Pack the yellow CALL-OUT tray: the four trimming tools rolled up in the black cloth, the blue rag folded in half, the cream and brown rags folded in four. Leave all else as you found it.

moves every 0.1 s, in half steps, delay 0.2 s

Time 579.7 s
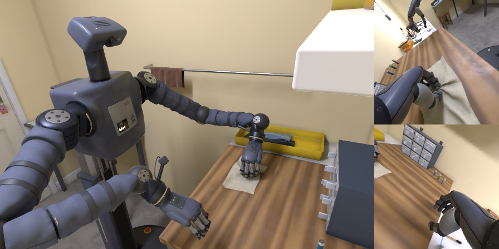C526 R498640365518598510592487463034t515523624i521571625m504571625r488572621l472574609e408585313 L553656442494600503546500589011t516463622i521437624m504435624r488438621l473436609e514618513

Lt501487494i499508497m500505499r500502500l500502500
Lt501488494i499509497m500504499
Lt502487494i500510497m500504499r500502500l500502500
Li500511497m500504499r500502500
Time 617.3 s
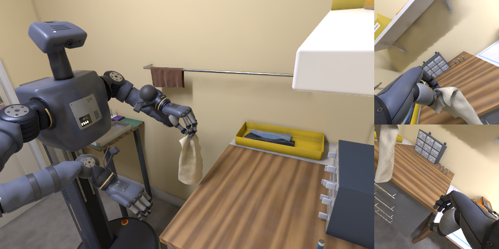C526 R454640385518598510592487464034t515523624i521571625m504571625r488572621l472574609e364585333 L496601432535591480421540546000t511456622i517445626m504442625r487451622l473449609e471619514

hold
hold
hold
hold
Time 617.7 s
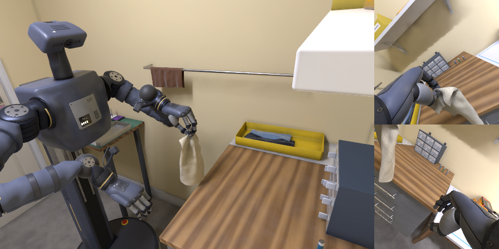C526 R454640385518598510592487464034t515523624i521571625m504571625r488572621l472574609e364585333 L496601432535591480421540546000t511456622i517445626m504442625r487451622l473449609e471619514

hold
hold
hold
hold
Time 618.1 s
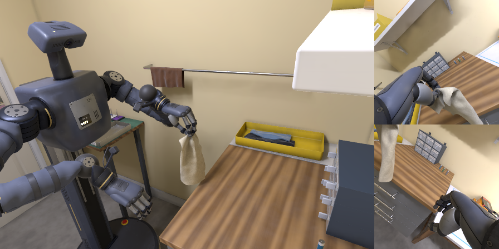C526 R454640385518598510592487464034t515523624i521571625m504571625r488572621l472574609e364585333 L496601432535591480421540546000t511456622i517445626m504442625r487451622l473449609e471619514

hold
hold
hold
hold
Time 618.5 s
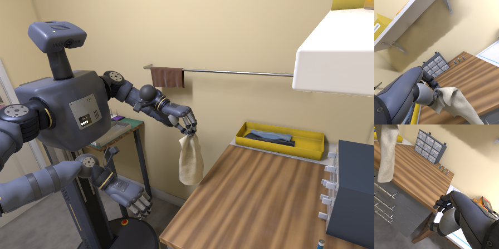C526 R454640385518598510592487464034t515523624i521571625m504571625r488572621l472574609e364585333 L496601432535591480421540546000t511456622i517445626m504442625r487451622l473449609e471619514

hold
hold
hold
hold
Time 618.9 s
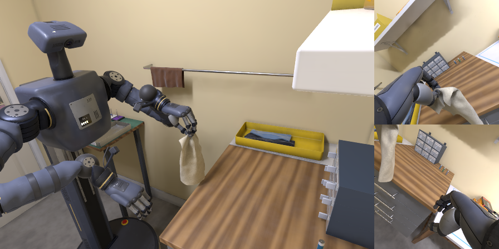C526 R454640385518598510592487464034t515523624i521571625m504571625r488572621l472574609e364585333 L496601432535591480421540546000t511456622i517445626m504442625r487451622l473449609e471619514

hold
hold
hold
hold
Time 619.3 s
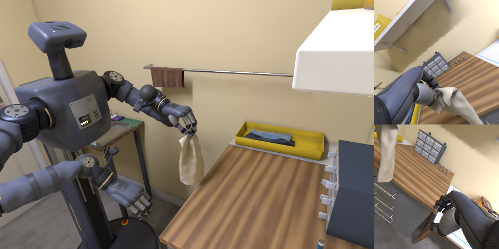C526 R454640385518598510592487464034t515523624i521571625m504571625r488572621l472574609e364585333 L496601432535591480421540546000t511456622i517445626m504442625r487451622l473449609e471619514

hold
hold
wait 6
L493502504499492496500
L488506509496484493500
